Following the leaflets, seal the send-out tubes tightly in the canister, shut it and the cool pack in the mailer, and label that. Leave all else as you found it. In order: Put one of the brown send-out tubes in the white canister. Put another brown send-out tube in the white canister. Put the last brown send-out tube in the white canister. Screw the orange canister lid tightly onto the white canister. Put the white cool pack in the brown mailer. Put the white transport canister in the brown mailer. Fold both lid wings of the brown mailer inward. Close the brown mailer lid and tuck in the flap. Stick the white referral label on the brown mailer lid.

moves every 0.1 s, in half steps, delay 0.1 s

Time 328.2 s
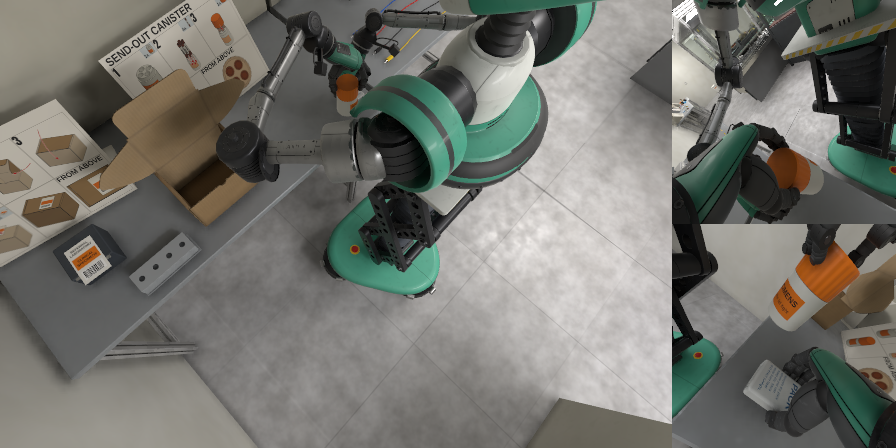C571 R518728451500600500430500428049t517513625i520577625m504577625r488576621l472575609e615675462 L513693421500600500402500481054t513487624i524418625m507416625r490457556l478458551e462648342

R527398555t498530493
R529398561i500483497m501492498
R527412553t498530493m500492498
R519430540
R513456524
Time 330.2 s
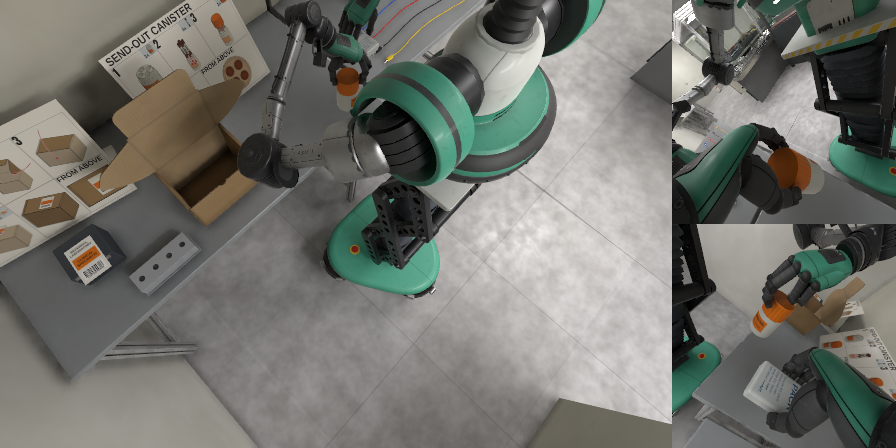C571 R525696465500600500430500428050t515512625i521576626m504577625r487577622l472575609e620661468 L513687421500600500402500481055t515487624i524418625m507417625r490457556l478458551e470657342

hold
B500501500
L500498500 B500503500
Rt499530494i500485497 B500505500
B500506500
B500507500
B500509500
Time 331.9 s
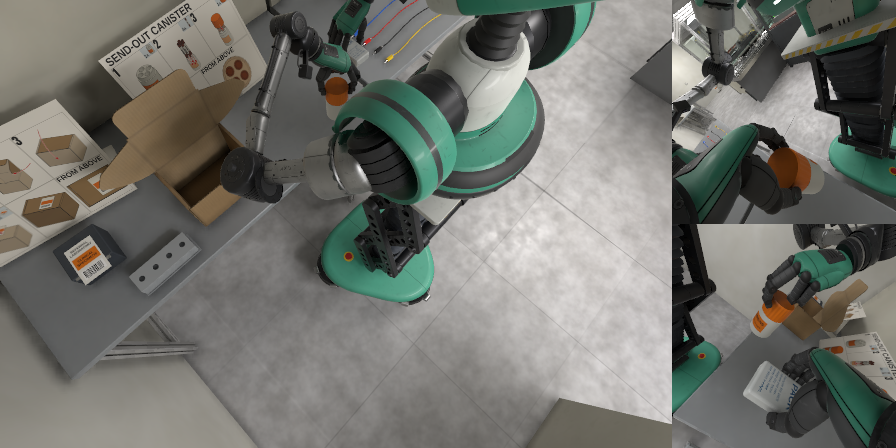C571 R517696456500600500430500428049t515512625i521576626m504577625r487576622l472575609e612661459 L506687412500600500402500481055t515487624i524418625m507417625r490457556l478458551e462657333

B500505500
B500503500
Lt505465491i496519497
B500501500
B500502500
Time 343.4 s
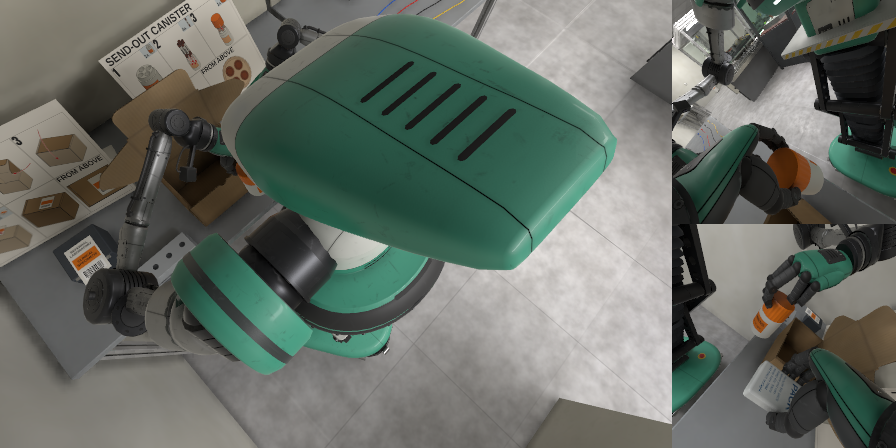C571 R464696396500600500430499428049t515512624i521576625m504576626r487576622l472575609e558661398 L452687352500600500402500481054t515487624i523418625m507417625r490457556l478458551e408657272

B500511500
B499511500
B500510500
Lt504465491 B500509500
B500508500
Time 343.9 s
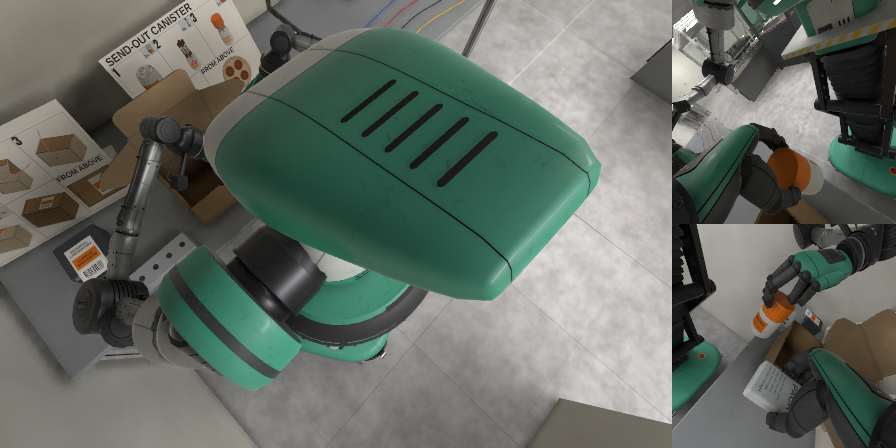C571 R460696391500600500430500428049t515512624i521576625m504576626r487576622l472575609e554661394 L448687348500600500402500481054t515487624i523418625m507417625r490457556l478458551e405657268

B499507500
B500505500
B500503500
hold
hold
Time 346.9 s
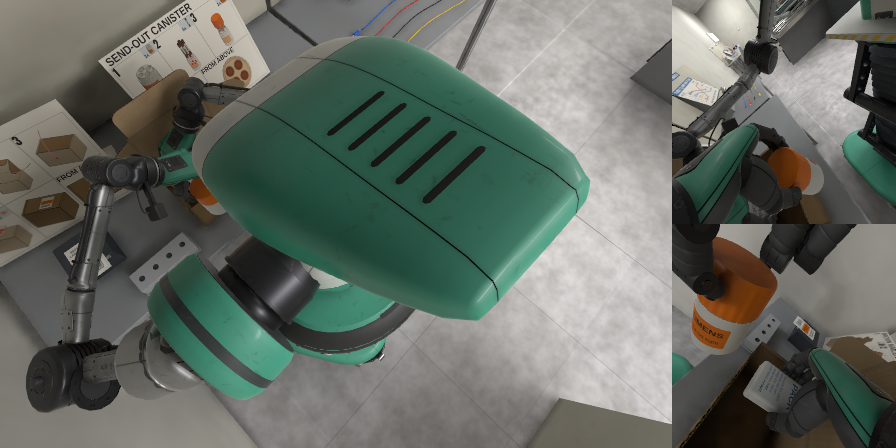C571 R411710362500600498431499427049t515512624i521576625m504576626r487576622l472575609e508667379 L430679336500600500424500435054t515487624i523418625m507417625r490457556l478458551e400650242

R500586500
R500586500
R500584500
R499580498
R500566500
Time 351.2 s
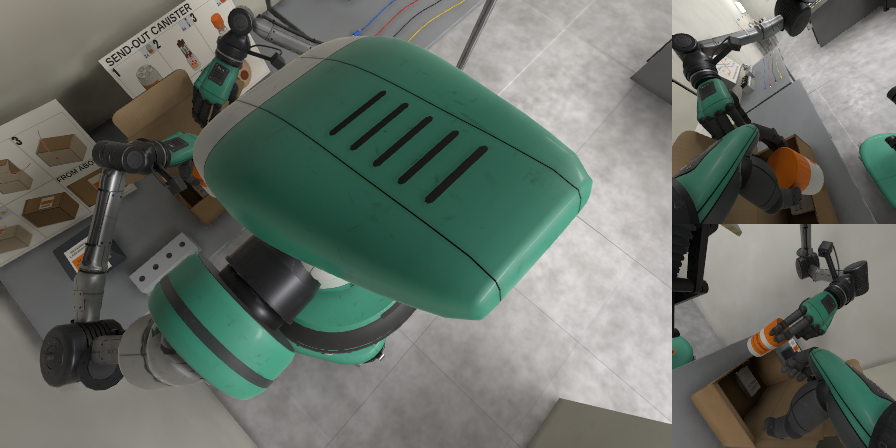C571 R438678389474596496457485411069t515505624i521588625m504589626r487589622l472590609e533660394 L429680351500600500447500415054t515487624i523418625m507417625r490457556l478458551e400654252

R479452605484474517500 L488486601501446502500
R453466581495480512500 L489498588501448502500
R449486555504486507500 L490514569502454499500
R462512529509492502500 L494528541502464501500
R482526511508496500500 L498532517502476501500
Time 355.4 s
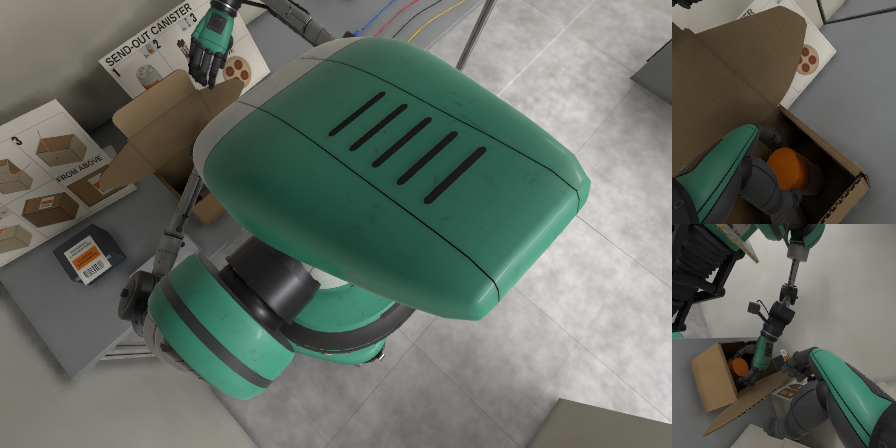C571 R432673412465592482480474406069t515505624i521588625m504589626r487589622l472590609e514647397 L424719377501600498551498414058t515489624i523417625m506416625r490457556l478458551e416670273

Lt500501500i500498500m500498500
Lt500506500i500494500m500495500r500501501l500501501
Lt500508500i500494500m500493500r500500503l500500503
Lt500505500i500497500m500496500r500502506l500501504
Lt500501500m500501500r500501503l501502506
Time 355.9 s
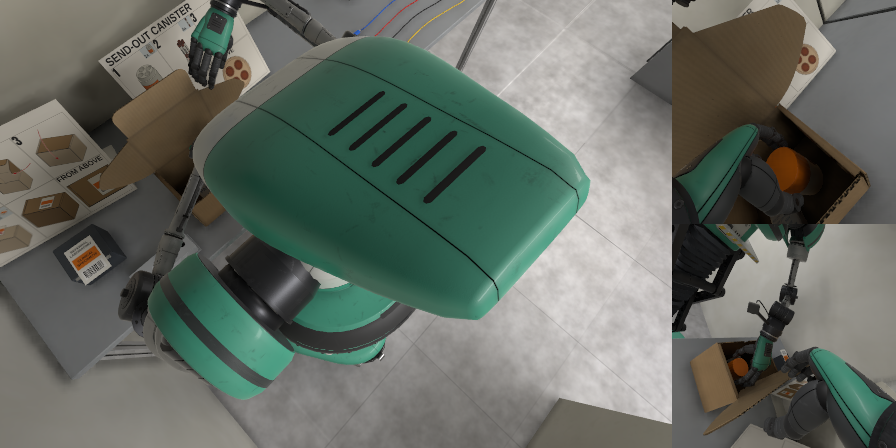C571 R432673412465592482480474406069t515505624i521588625m504589626r487589622l472590609e514647397 L424720377501600498551498414072t515497624i524411626m506409625r490458559l477459554e416670273

L500494500t500498500i500501500r500503504l501502503
L499474498r500502503l501500502e490488503
L500452500r500501503l501500502e485482504
L500432500
L499428498r500500502
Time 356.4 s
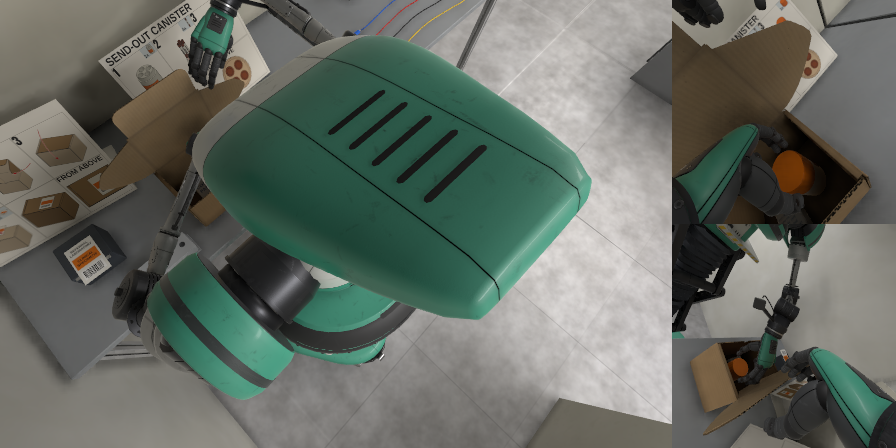C571 R432673413465592482480474406069t515505624i521588625m504589626r487589622l472590609e514646397 L424712377501600498551498414069t515495624i523411626m506411625r490460564l479460559e414668274

L501432496501506504500r500499502
L503442487503516512500
L501440466505530517500
L495434443505540519500
L483430422507550517500
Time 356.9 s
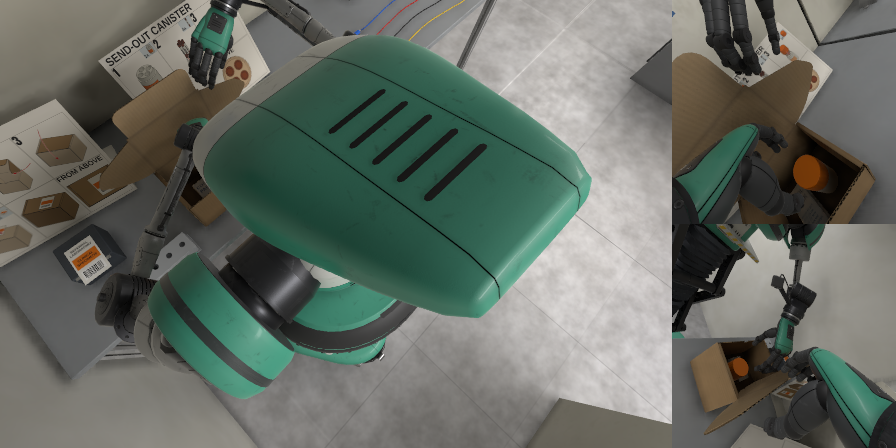C571 R432673413465592482480474406069t515505624i521588625m504589626r487589622l472590609e514646397 L423695372491600502535505406069t515495624i524411626m506411625r490460566l479460559e408663268

L470432411507556511500
L455436411508560506500
L447438417507560502500
L438442430508560498500
L430444440509560495500
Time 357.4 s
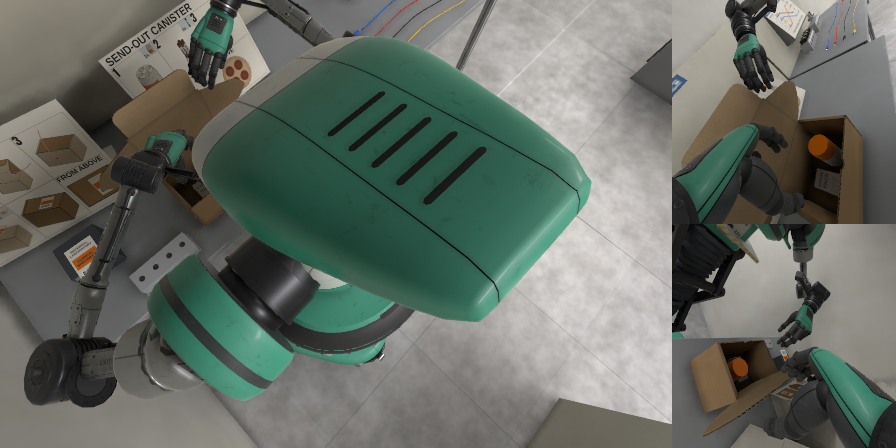C571 R431673412465592482480474406069t515505624i521588625m504589626r487589622l472590609e514646397 L413680351489598514485512402069t515495624i524411626m506411625r490460566l479460559e398646239

L421448453511558495500
L415448463513558494500
L413454476513558494500
L411458487513560494500
L413466501515560496500
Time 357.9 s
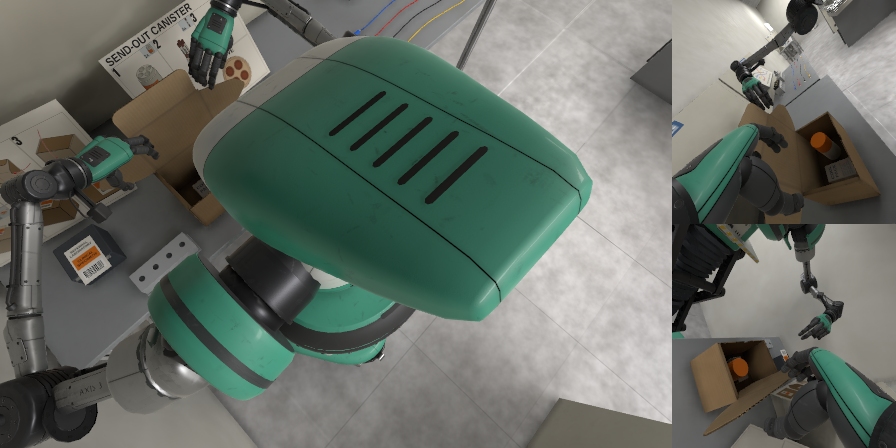C571 R432673412465592482480474406069t515505624i521588625m504589626r487589622l472590609e514646397 L393668343502597526440522423069t515495624i524411626m506411625r490460566l479460559e397639235

L414472513516558498500
L420486528516558500500
L427498538515558502500
L446518546514554507500
L463534545511548511500
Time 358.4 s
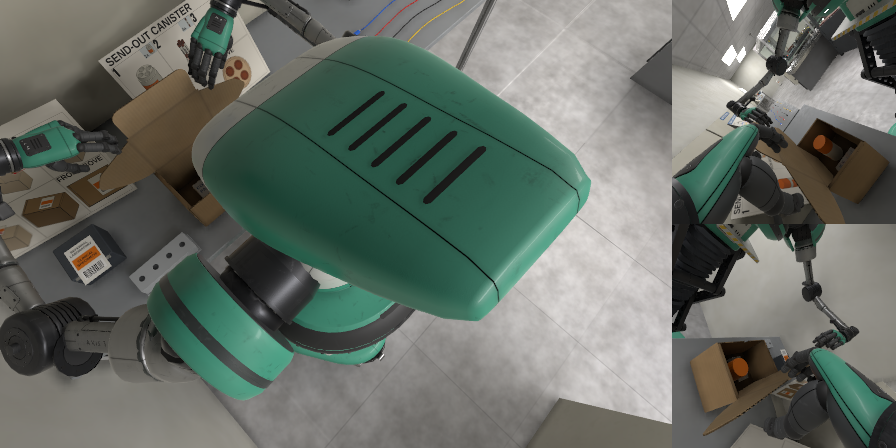C571 R431673412465592482480474406069t515505624i521588625m504589626r487589622l472590609e514646397 L375665349517592535411530464069t515495624i524411626m506411625r490460566l479460559e394640264

L481546530507532511500
L493542512504518507500
L500528500
hold
L500502500
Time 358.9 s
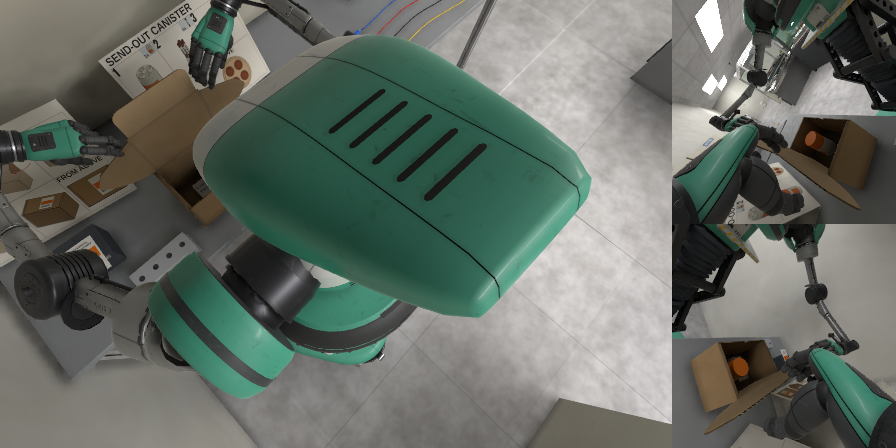C571 R432673413465592482480474406069t515505624i521588625m504589626r487589622l472590609e514646397 L373673353518592535406526480069t515495624i524411626m506411625r490460566l479460559e396638276

hold
hold
Li500499500m500501500
Lt500504501i498495501m499512498
Lt500510500i495489500m498531483
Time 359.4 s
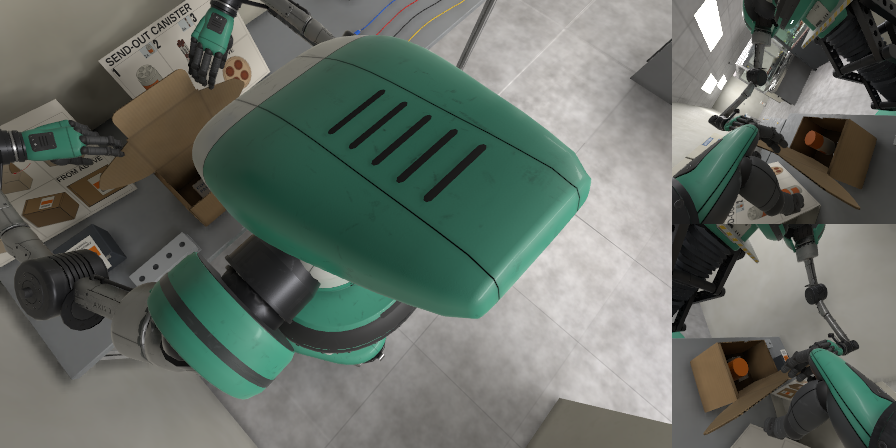C571 R432673413465592482480474406069t515505624i521588625m504589626r487589622l472590609e514646397 L373673353518592535406526480069t515496625i523409626m506414625r490460566l479460559e396638276

Lt500515499i494488499m499541461
Lt500513498i494489497m501530456
Li496494498m501513470
hold
Lm500500495
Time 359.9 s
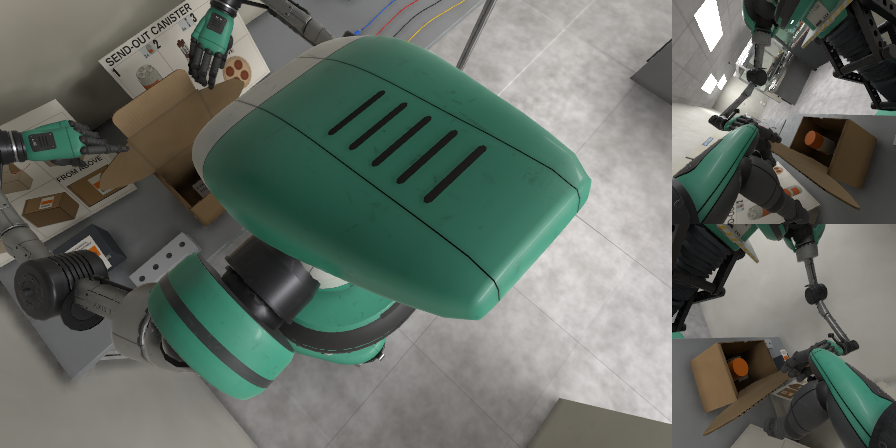C571 R432673413465592482480474406069t515505624i521588625m504589626r487589622l472590609e514646397 L373673353518592535406526480071t515512623i515394624m506456577r490460566l479460559e396638276

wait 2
Ri500501500m500499500
Rt500496500i499505500m500487496r500493499l500499500
Rt500490500i497511500m501465480r501471490l502481502
Rt500485499i495513499m502460462r502454466l506456489
Rt500487498i495510498m502472459r503461452l507451463
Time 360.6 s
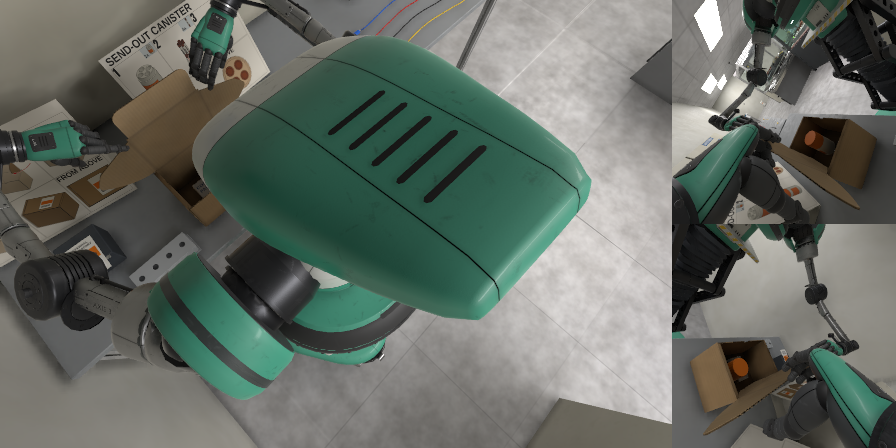C571 R432673413465592482480474406067t515498625i519597626m505562613r488568616l474577611e514646397 L373673353518592535406526480072t515512623i515394624m506456574r490460566l479460559e396638276

Ri497506498r502482461l503473453
Rr501497482l500494465
Rt500499500m500499494l499503486
Rr500501495l500501494
Rm500500497
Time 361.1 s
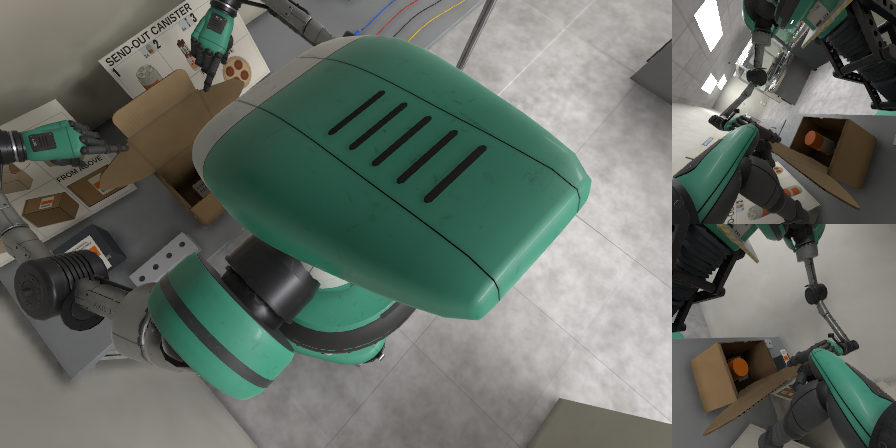C571 R432673413465592482480474406072t515487623i515605623m506543576r490540571l478539562e514646397 L373673353518592535406526480072t515512623i515394624m506456574r490460566l479460559e396638276

hold
hold
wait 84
R496512499500498500500t500505501i500488502 L501514502t500490501i500505501
R491526498t500510501i500483502 L499530502500502500500t500485502i500510502
R489538497500496500500t500511501i500483501 L499540502t500485501i500513501
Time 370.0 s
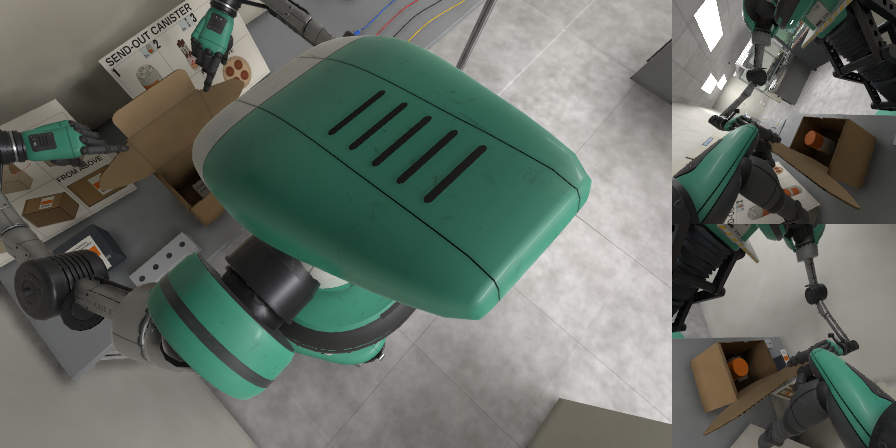C571 R431674412465592482481474405065t515491624i515598625m506543575r490541566l478539559e513646396 L373675353518592535406526480065t515507624i515398625m506456574r490460566l479460559e397638277

R493540498t500513500i500487500 L499540502t500488500i500514500
R498540501t500513500i500488500 L501540502t500489500i500512500
R500536500500502500500t500512500i500493500 L502538499500498500500t500488500i500512500
R503522495499514498500t500513500i500495500 L503522495498486501500t500498500i500504500e495516466
R506508490497528497500t500502500i500497500 L506508492496472499500t501492499i501509499m501500499r500500499e489526430
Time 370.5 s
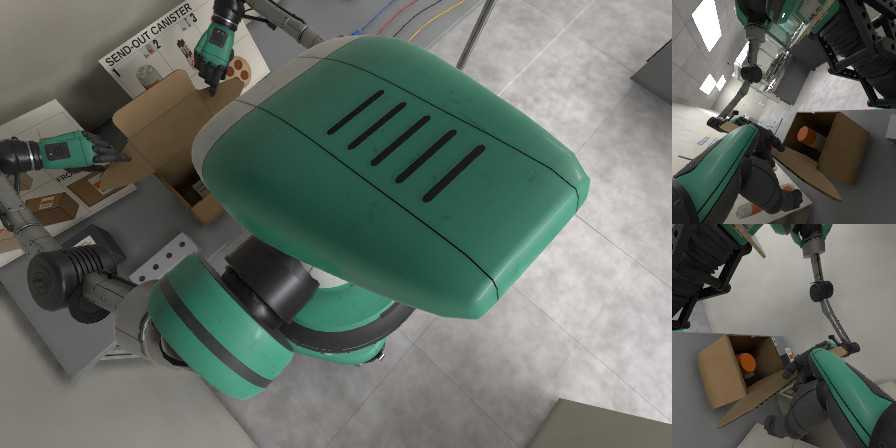C571 R430684412465592481481474405036t515510624i515579625m506543575r490541566l478539559e513649395 L373685354518592535406526480034t515487625i515418625m506456574r490460566l479460559e398641277

R511500487495546495500t500511499i501486498m500500498r500500498l501500499 L511500487495454495500t500501500i500502500m501500500e489534399
R514498482493556496500t500501500i500498500m500500499r500499500l501500500 L517498487494444491500t500497500i500505500e497534389
R515496479492560494500t500504500m500500501e595544493 L521494486494440491500i500502500
R514498475490558494500m500500501r500500501l500500501e587534491 L525496487494442491500t501485498i501515498m500500498r500500499l500500499
R512498474490554492500i499503500 L528496488493446489500t503472494i503526494m500500497r500500497l500500497
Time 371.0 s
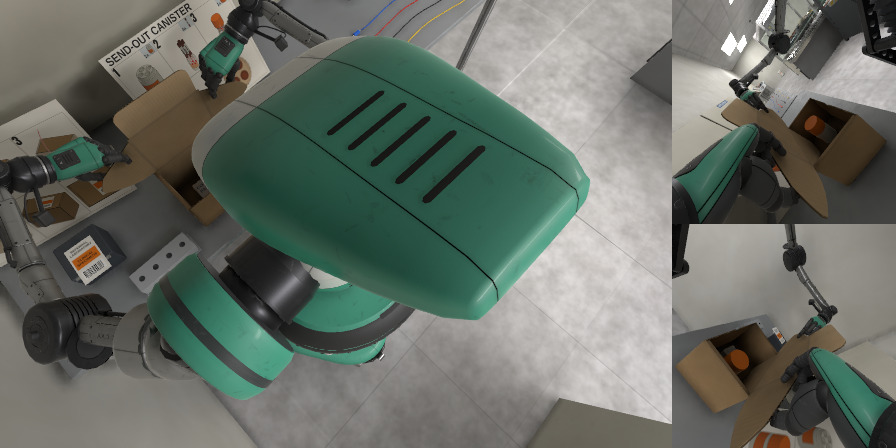C571 R432684409465593493442472423026t514517624i515573625m506543574r490540566l479539559e533660394 L376685351507594535423527442029t515484624i516425625m507456574r490460566l479460559e397648252

R509498473488548493500t501502500 L527496491493450489500t503469491i503529491m500500497
R507500471488546493500i499502500 L525498491493452489500t503483495i501515495m500500497r500500497l501499498
R505500472488546493500i500500501 L525500493494452487500t503497500i499501500m500500497r500500497l501499498
R504500470488546495500t502506500i501495500m500500499r500500499l500500499 L528498495494454487500t504503501i499494502m500500497l501499498
R502500470486546495500t502511499i501489499m500500497r500500497l500500497 L529498498494454487500t504506502i498491503m500500497r500500497l500500498
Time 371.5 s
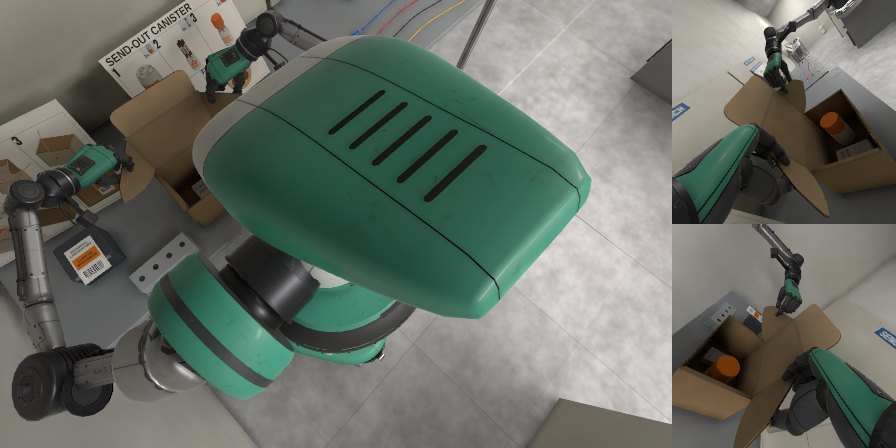C571 R434684404469595498417471453027t514518624i515576625m506543574r490540567l479539560e544664392 L381685349502595531454528416001t511466621i517443621m507456569r490460562l479460556e399646239

R498500469487546497500t502511498i501489498m500500497l501500497 L528500503496454486500t504507502i498490503m500500497l500500498
R495498472487546497500t501506499i500496499m500500497r500500497 L528500505496452486500t504507502i499490502m500500497r500499498
R493500473485546498500t502501500i500501500m500500497r500500497l501501498 L528500505498452486500m499500500
R491498473485548500500t502499500i499503500m500500497r500500497l500500498 L529500507498454486500t503505501i499495501m500500502r500499501l500500501
R489500474485548500500t502498500i499504500r500501498l500501498 L527502509500454485500i499497500m500500503r500500502l500501502
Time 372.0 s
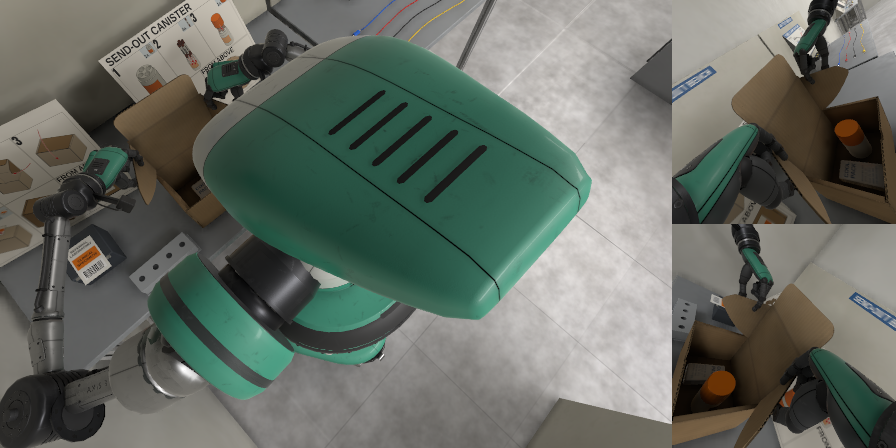C571 R434685396471596499404471496017t513524624i516568625m507543569r490540562l479540556e550668387 L389685350501596529498529404018t513476624i516430625m506456566r490459558l479459553e400642230

R487498475486546502500i499504500l500501500 L526500512501454487500t502503500m500501508r500502504l501502504
R485498475486546504500t503497501i500505501m500500506r500499503l500498503 L525500514503452487500t503505500i500497500m500500508r500502504l501502504
R484498478488546503500t503497501m500500503l501498503 L521500517503454487500m500500507
R485500481488542503500m500500505r500499503l500499503 L517502516503458489500t503504500r500500502l500500502
R486500485491536505500t503498500r500500502 L514502515504462491500t502502501i500499500m499499503
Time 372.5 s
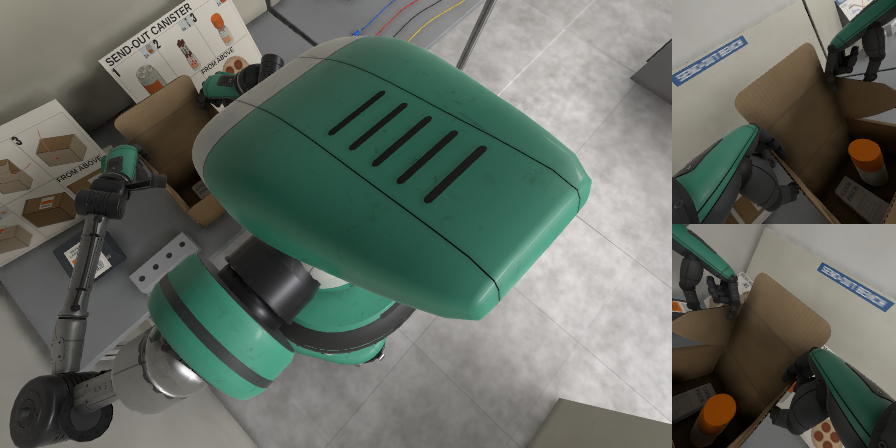C571 R430684390468595500412470537025t513519624i515574625m507543572r490539564l479538557e545677377 L395685353500595531537529412025t514482624i515426625m507457575r490461564l479462558e402649232

R491506488496532507500 L511506509507468496500m499499501r500499501l500500501
R495510491503528512500t504499500r500501501l500500501 L508510506511472503500r500499501l500500501
R505516488513522517500 L507518496518476514500r500499501
R513520486521518523500t503501500 L511524487524482520500t502499500m500500499
R520526480526512528500 L517528479528488526500t502498500r500500501e545536459
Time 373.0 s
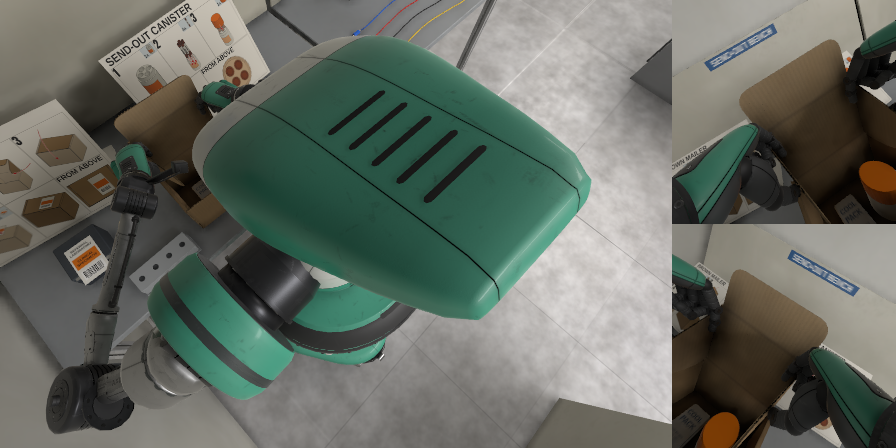C571 R429686388459591510427460555027t516517624i515575626m507543574r491540565l479539559e548683366 L397686355489591541556540427028t515484625i515425625m506456576r490460565l479461559e408658231

R523532477529508531500t501502500 L520532474531492529500m500500499e556540456
R525538477532504533500 L522538473532494533500m500500499e570546454
R523540477532504533500t500502500 L522542473531496531500t501498499e580550460
R518536481528502526500 L517538479526498526500t501497499i499502500e575544469
R513532488522502519500 L512534482522498521500e563536481
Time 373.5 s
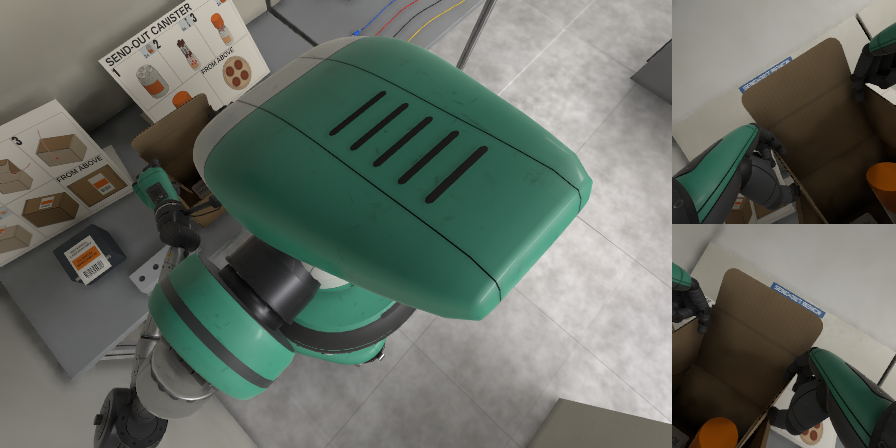C571 R434692383437570533444430544026t516518624i516575626m507543574r491540566l479539559e562687342 L402693350467571562544570443027t515482624i515424625m506456575r490460566l479461559e424668221

R507522496520502520500 L505530488517496518500i499503500e547526489
R504528493516500514500e461494355 L506528490514496515500e532518496
R493534483t501502500i499499499e496500478 L504524491514498513500e520512499
R499530488507500504500t501502500e545498627 L502522491511498509500t503500501i500503500
R511518503509502510500i499499500e555490665 L501518498508498508500i499503500
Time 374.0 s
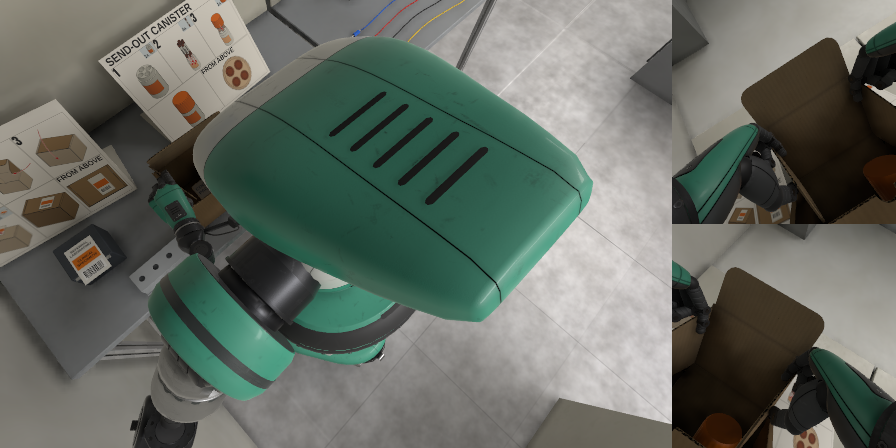C571 R435698379430558541452419534024t515519624i515574625m507543574r491540566l479539559e562687332 L404698347458557571533582454025t514480624i515425626m506456575r490460566l479461559e431672219

R519516509509502512500 L502516499508498508500t503501501
R509514504507500511500t501500500i499500500 L501516498508498508500
R503512495507500511500 L498514494508498508500t503501500
R501510496506500507500t503500500 L498512494507500504500t503501500
Ri499500500
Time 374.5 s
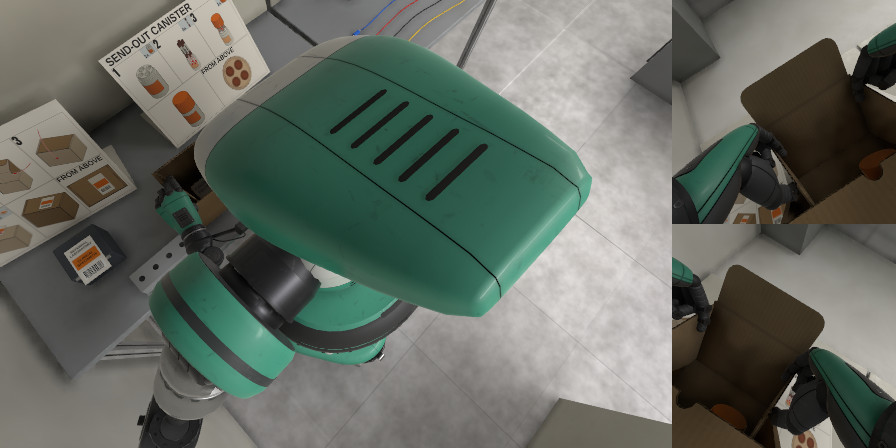C571 R437701380426548546460412527025t513519624i515575625m507543574r491540566l479539559e566685348 L405701347453549574527587460025t514481624i515426626m506456575r490460566l479461559e432673221

R501502502499500502500t504500500
R501500502t504500501 Lt504501500i499501499
hold
R500500500500500500500 L500500500500500500500
Rt504500500 Lt505501501
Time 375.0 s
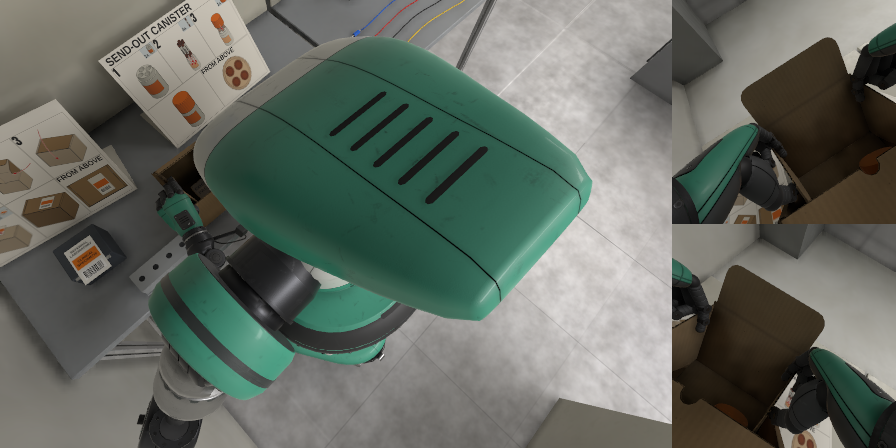C571 R437701380425547546460412526025t514519625i515575625m507543574r491540566l479539559e566685348 L405701347453548574526588460024t514481624i515427625m506456575r490460566l479461559e432673221

Rt504500500
Lt505501500i499499500
Rt504499500i499499500
hold
L498500499503500497500
R499502502497502503500 L496502499505498497500i498499500
